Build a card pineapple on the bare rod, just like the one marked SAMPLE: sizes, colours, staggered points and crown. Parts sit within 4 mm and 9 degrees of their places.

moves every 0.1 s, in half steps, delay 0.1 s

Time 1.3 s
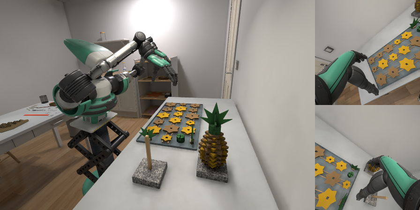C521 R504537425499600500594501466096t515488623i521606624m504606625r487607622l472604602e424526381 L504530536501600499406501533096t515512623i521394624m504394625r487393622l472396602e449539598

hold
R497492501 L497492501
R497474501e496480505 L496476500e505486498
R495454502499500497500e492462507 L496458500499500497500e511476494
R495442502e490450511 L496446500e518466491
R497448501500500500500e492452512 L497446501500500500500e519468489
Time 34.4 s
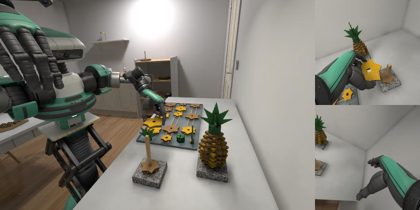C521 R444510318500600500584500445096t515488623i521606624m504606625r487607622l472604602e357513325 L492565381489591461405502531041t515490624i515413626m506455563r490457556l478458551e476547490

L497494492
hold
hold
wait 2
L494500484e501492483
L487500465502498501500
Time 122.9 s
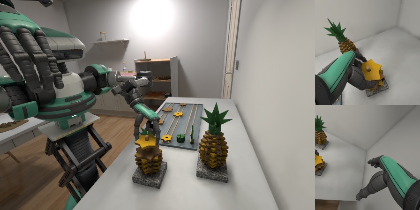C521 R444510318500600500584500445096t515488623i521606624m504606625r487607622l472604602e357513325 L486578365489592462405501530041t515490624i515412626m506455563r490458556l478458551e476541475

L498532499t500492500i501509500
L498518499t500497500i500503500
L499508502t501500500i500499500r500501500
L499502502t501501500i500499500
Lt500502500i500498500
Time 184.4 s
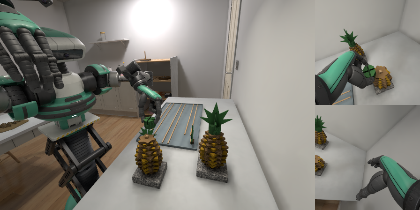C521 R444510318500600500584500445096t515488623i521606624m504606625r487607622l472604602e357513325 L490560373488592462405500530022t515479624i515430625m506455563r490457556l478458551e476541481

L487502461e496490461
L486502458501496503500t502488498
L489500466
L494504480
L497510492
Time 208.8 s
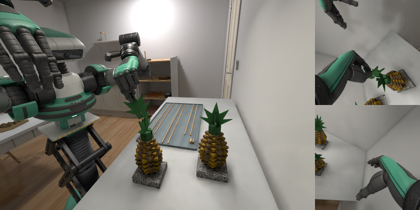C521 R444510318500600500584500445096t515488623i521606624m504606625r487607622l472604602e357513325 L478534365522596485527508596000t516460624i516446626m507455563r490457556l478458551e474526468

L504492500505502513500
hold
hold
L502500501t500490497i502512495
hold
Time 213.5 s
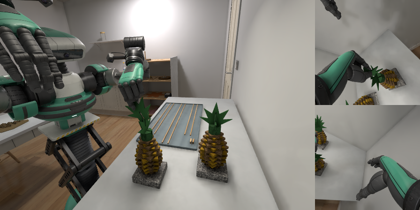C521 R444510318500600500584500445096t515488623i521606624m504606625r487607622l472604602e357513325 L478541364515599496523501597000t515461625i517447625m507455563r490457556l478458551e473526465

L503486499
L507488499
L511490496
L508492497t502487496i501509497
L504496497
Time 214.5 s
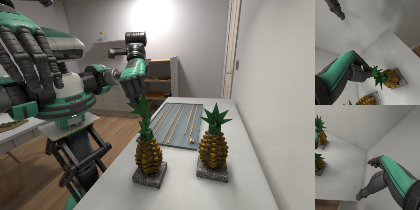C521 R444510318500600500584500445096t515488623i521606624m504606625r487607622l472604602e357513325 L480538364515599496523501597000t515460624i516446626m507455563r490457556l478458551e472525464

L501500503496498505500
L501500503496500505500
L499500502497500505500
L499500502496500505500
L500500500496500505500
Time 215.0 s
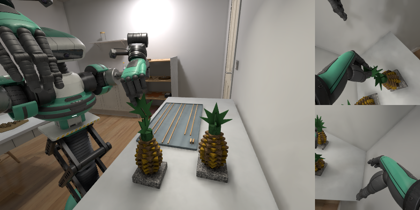C521 R444510318500600500584500445096t515488623i521606624m504606625r487607622l472604602e357513325 L480538364511599493522505597000t515460624i516446626m507455563r490457556l478458551e473527465

L501500503496500505500
hold
L499498502499500502500
hold
hold
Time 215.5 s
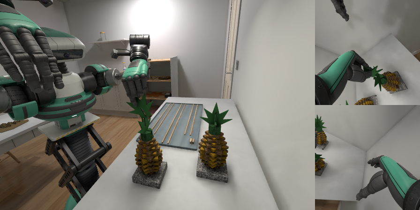C521 R444510318500600500584500445096t515488623i521606624m504606625r487607622l472604602e357513325 L480538364509599490522508597000t515460624i516446626m507455563r490457556l478458551e473528466

L500500500
L500502500
L500504500
L498504499t504489496i502511496
L498506499
L500506500
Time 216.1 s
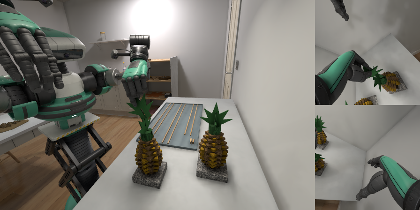C521 R444510318500600500584500445096t515488623i521606624m504606625r487607622l472604602e357513325 L480538364509599490522508597000t515460624i517446626m507455563r490457556l478458551e473528466

L500508500
hold
hold
hold
L500504500
L499510502
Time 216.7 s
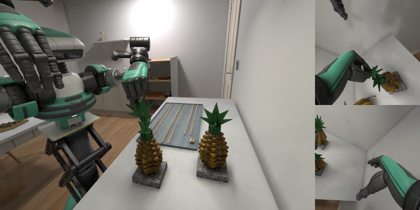C521 R444510318500600500584500445096t515488623i521606624m504606625r487607622l472604602e357513325 L480540364509599490522508597000t516460624i517446626m507455563r490457556l478458551e474529466

L499512502
L499512502
L497512501
L496512503
L495510502
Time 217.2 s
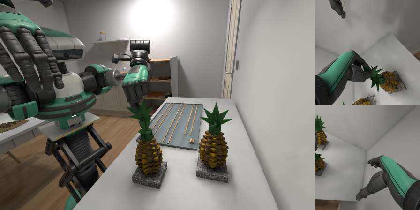C521 R444510318500600500584500445096t515488623i521606624m504606625r487607622l472604602e357513325 L480543364509599490522508597000t516460624i517446626m507455563r490457556l478458551e474531467

L494508504
L495506502
hold
hold
hold
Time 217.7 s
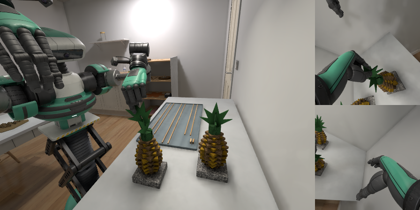C521 R444510318500600500584500445096t515488623i521606624m504606625r487607622l472604602e357513325 L479545365509599490522508597000t516460624i517446626m507455563r490457556l478458551e474532468

L496502505498504504500
L493508506497508505500
L495510506e503504508
L499508502
L507504499
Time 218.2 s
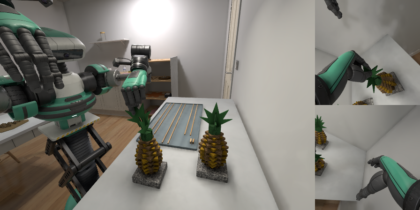C521 R444510318500600500584500445096t515488623i521606624m504606625r487607622l472604602e357513325 L478546365506599489525509596000t516460624i517446626m507455563r490457556l478458551e475532469

L513504495501500503500
L519498493505500513500
L521494492510500527500
L524492491512500536500
L524494491513498539500
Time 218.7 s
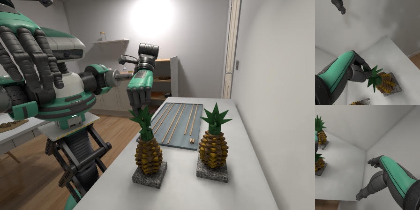C521 R444510318500600500584500445096t515488623i521606624m504606625r487607622l472604602e357513325 L482546364491599494524508597000t516460624i517446626m507455563r490457556l478458551e473532463

L524496491513498537500
L521498492513500535500
L511502496508500521500
L502504501
L498504504
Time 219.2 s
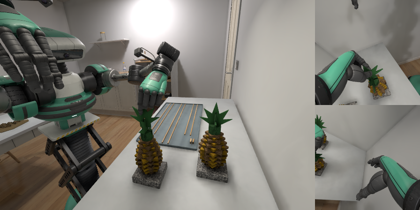C521 R444510318500600500584500445096t515488623i521606624m504606625r487607622l472604602e357513325 L485546363468595502522506597000t516460624i517446626m507455563r490457556l478458551e468530452

L499500502500500500500
hold
hold
hold
L499506502
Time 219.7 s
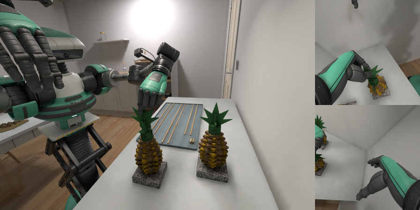C521 R444510318500600500584500445096t515488623i521606624m504606625r487607622l472604602e357513325 L485546363468595502522506597000t516460624i517446626m507455563r490457556l478458551e468530452

L499510502
L499514502497500501500
L500510500t502491497i501508497
L500508500t500497499i500503499
Lt500501500i500499500
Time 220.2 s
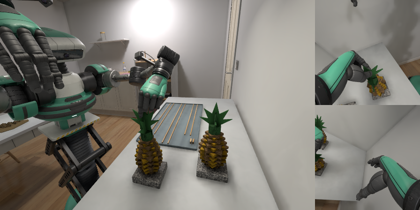C521 R444510318500600500584500445096t515488623i521606624m504606625r487607622l472604602e357513325 L485549363467594501522507597000t515461624i517446626m507455563r490457556l478458551e469532453

Lt500501500i500499500
Lt501502500i500498500
Lt501502500i500498500
Lt500506500i499494500m500500502r500501501l500501501
Lt500508500i499492500m500500504r500501502
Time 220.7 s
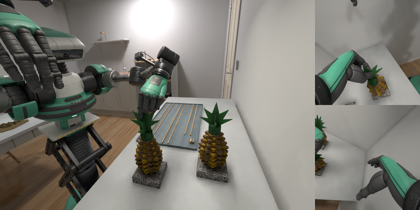C521 R444510318500600500584500445096t515488623i521606624m504606625r487607622l472604602e357513325 L485549363467594501522507597000t516464625i517443626m507455563r490457556l478458551e469532454

Lm500500505r500502506l501502505
Li499496500m500501507r500501504l500501504
Ll500501503
Lm499501505r500502503l501502503
L499496502r500502503l501501503
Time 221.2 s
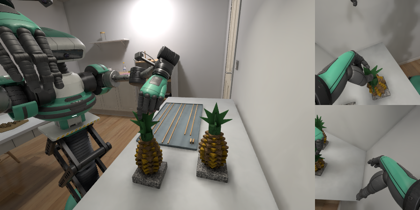C521 R444510318500600500584500445096t515488623i521606624m504606625r487607622l472604602e357513325 L485549363467594501522507597010t516471625i515436626m507456572r490459561l478461556e469532454

L499490502499500497500r500501503
L500482500500500496500m500500501r500500502
L500482500498500490500m500500501l500500501
L498488499496500485500r500499502l500500501
L500492500493498481500
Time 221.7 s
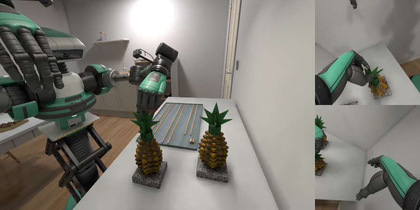C521 R444510318500600500584500445096t515488623i521606624m504606625r487607622l472604602e357513325 L485546363473596499522507597010t516471625i515436626m506457574r490460565l479462559e470531455

L500494500494498480500e510494525
L500494500494498480500
L498492499494498480500
L498494499494498480500
L500494500496498480500
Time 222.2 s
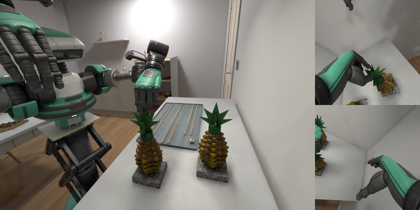C521 R444510318500600500584500445096t515488623i521606624m504606625r487607622l472604602e357513325 L486545363491599494522508597010t516471625i515436626m506457574r490460566l479461559e472530460

L499494502495500482500
L499494502495500487500
L499496502497500492500
hold
hold
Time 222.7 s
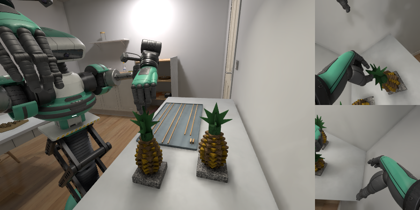C521 R444510318500600500584500445096t515488623i521606624m504606625r487607622l472604602e357513325 L486544363501600492522508597010t516471625i515436626m506457574r490460566l479461559e473530463

hold
Lt499494500i500506500
L501498498
Li501506500
L500498500t500495500i501506500
Lt500495500i501506500
Lt500495500i500506500
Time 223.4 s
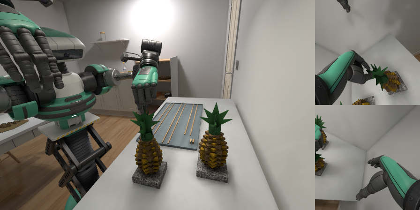C521 R444510318500600500584500445096t515488623i521606624m504606625r487607622l472604602e357513325 L486543362501600492522508597000t515464625i516443626m506457574r490460566l479461559e473530463

Lt500495499i500505499
Lt501497499
L500498500t501493497i502508497m500500499r500500498l500499499
Lt501489496i502512495m500500497r500500497l501500497
L500494500t501488495i502512495l501499497
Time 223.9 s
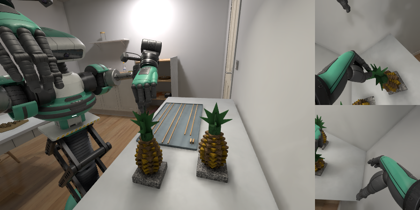C521 R444510318500600500584500445096t515488623i521606624m504606625r487607622l472604602e357513325 L486543362501600492522508597000t515462624i517447626m506457574r490460565l478461559e473530463

L500494500t501488496m500500497r500500497
Li502511496m500500497r500500497l501499498
Lm500500497l500500498
Lt502488496m500500497r500500497l500500498
hold
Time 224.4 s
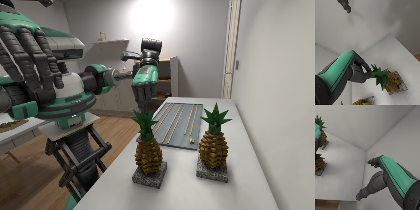C521 R444510318500600500584500445096t515488623i521606624m504606625r487607622l472604602e357513325 L486543362501600492522508597000t514461624i517447626m506456569r490460561l479460555e472529462

L497498501m500500497r500500497l500499498
hold
Lm500500497r500499498l500499498
L501498503497498501500
L502498505493496501500m500499498r499499499l500499499
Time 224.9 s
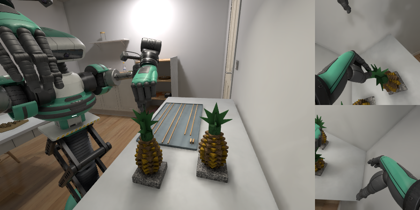C521 R444510318500600500584500445096t515488623i521606624m504606625r487607622l472604602e357513325 L486542362501600491522508597000t514461624i517447626m506456564r491459557l478459552e473529463

L502500510490494502500
L501500512488494503500r499499499
L502502514485496504500
L505502518481498507500
L506504520479498508500r500499499
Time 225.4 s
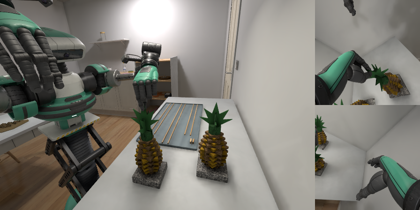C521 R444510318500600500584500445096t515488623i521606624m504606625r487607622l472604602e357513325 L487543365499598480517520596000t514461624i517447626m506455563r490458557l478458551e475534471

L507504523476500509500
L506504520479500508500e505530546
L506504516483500508500e503522537
L502500510489500506500
hold
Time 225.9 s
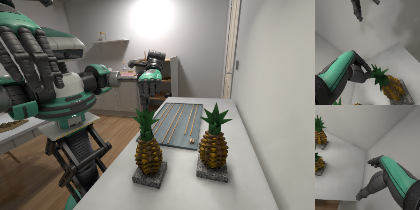C521 R444510318500600500584500445096t515488623i521606624m504606625r487607622l472604602e357513325 L488543369493593464515537592000t514461624i517447626m506455563r490457556l478458551e476541481

hold
hold
hold
L502504501
L504506502499500502500t503489497
L503508504
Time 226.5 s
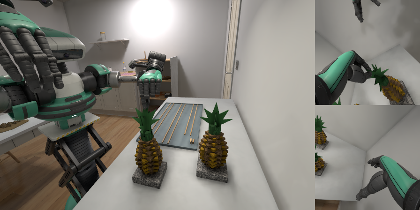C521 R444510318500600500584500445096t515488623i521606624m504606625r487607622l472604602e357513325 L488544369493593463515537592000t514461624i517447626m506455563r490457556l478458551e476542481

L502506505
L503504508
L503502508503500499500
L498500495513500495500
L493496477527500489500
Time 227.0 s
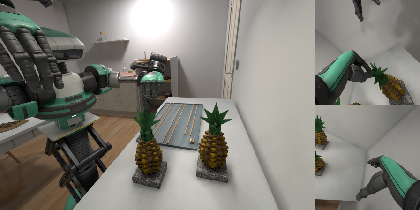C521 R444510318500600500584500445096t515488623i521606624m504606625r487607622l472604602e357513325 L489545370493593464515537592000t515461625i517447626m506455563r490457556l478458551e476542481

L488496464537500487500
L488500464537500487500
L491506476524500491500
L496510489511500496500
L501512498
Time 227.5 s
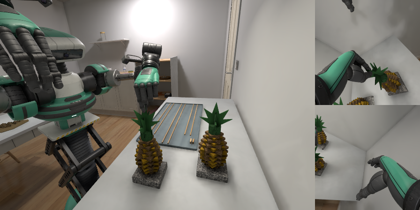C521 R444510318500600500584500445096t515488623i521606624m504606625r487607622l472604602e357513325 L487544364500599488517512598000t515461625i517447626m506455563r490457556l478458551e474532467

hold
hold
hold
hold
hold
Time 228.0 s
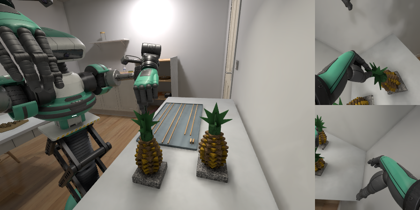C521 R444510318500600500584500445096t515488623i521606624m504606625r487607622l472604602e357513325 L487545364501599489517511598000t515461625i517447626m506455563r490457556l478458551e474532467

L501502503496500500500
L502500505492500503500
L504500506489500504500
L504498506487500505500
L501496507487500505500
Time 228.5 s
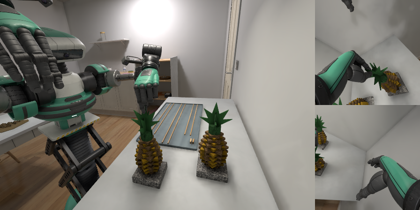C521 R444510318500600500584500445096t515488623i521606624m504606625r487607622l472604602e357513325 L487545365499599484517516597000t515461625i517447626m506455563r490457556l478458551e475534470

L501496507487498505500
L502498510484500506500
L505502513484500506500
L506504516481500507500
L503504517481500507500
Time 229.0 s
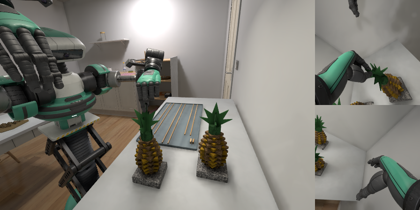C521 R444510318500600500584500445096t515488623i521606624m504606625r487607622l472604602e357513325 L488545367495596471516529594000t515461625i517447626m506455563r490457556l478458551e476540477

L504504515481500507500e502526534
L503504512486500507500e500518529
L503506508489500506500e500516520
L501504507489500504500
L500504504
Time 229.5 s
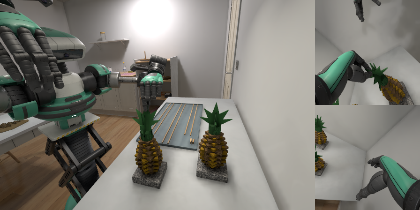C521 R444510318500600500584500445096t515488623i521606624m504606625r487607622l472604602e357513325 L488546369491591459514542590000t515461625i517447626m506455563r490457556l478458551e476546484

hold
hold
hold
L502496501500502500500
L501496503
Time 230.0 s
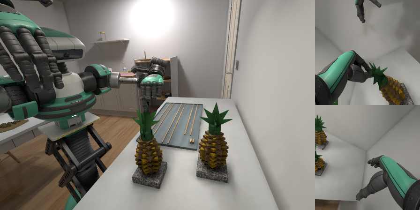C521 R444510318500600500584500445096t515488623i521606624m504606625r487607622l472604602e357513325 L489546370491590457514544589000t515461625i517447626m506455563r490457556l478458551e476546484

L501496503501504498500
L500498504
L502498505501504498500
Lt502488496
L501500503501502498500
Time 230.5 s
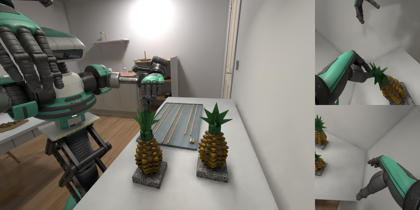C521 R444510318500600500584500445096t515488623i521606624m504606625r487607622l472604602e357513325 L489546371490590458517543589000t515461625i517447626m506455563r490457556l478458551e476546484

hold
hold
L500500500
hold
hold
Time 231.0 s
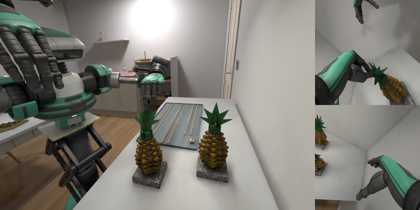C521 R444510318500600500584500445096t515488623i521606624m504606625r487607622l472604602e357513325 L489546371491590458517543589000t515461625i517447626m506455563r490457556l478458551e476546484

L500502500
hold
L499502502
hold
L501500503
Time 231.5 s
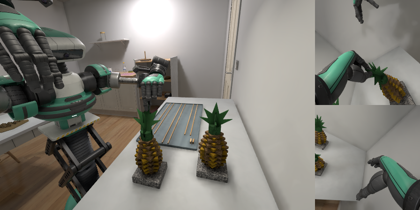C521 R444510318500600500584500445096t515488623i521606624m504606625r487607622l472604602e357513325 L489546371491590458517543589000t515461625i517447626m506455563r490457556l478458551e476546484

L501500503
L502502505
hold
hold
hold
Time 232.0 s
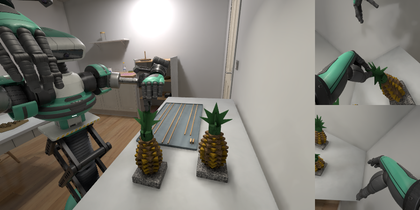C521 R444510318500600500584500445096t515488623i521606624m504606625r487607622l472604602e357513325 L489546372491590458517543589000t515461625i517447626m506455563r490457556l478458551e476546485

hold
hold
hold
L498500499503500499500
L497500496506500496500
L495496491515498492500
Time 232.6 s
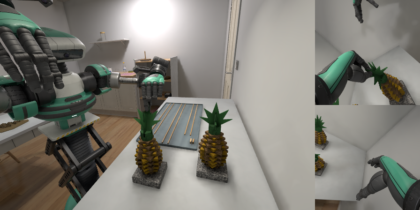C521 R444510318500600500584500445096t515488623i521606624m504606625r487607622l472604602e357513325 L489547371492591460518541589000t515461625i517447626m506455563r490457556l478458551e476546484

L492494483524498491500
L490494475531500490500
L491496472534500489500
L492496474532500488500
L493498477529500489500
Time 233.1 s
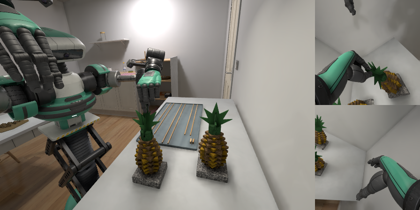C521 R444510318500600500584500445096t515488623i521606624m504606625r487607622l472604602e357513325 L488546367499599483520517597000t515461625i517447626m506455563r490457556l478458551e475535471

L493502481522500490500
L494504484517500492500
hold
hold
Lt501488495i502511496
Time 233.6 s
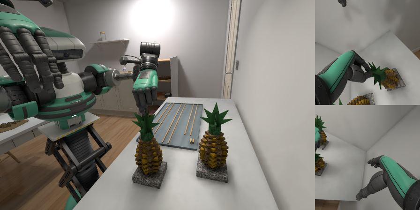C521 R444510318500600500584500445096t515488623i521606624m504606625r487607622l472604602e357513325 L487547364503600495520504598000t515461625i517447626m506455563r490457556l478458551e473531463

L499500502500500500500
hold
hold
L500498500
L500502500500498500500
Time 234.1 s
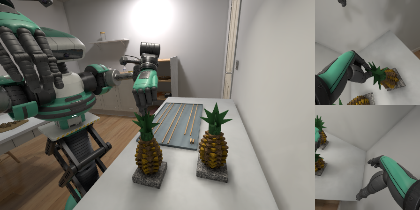C521 R444510318500600500584500445096t515488623i521606624m504606625r487607622l472604602e357513325 L487547364503600495520504598000t515461624i517447626m506455563r490457556l478458551e473531463

L498506499501496498500
L498510499503496499500t501494498i501506498
Lt501500500i500501500
L500502500t500501500i500499500
Lt500501500i500498500
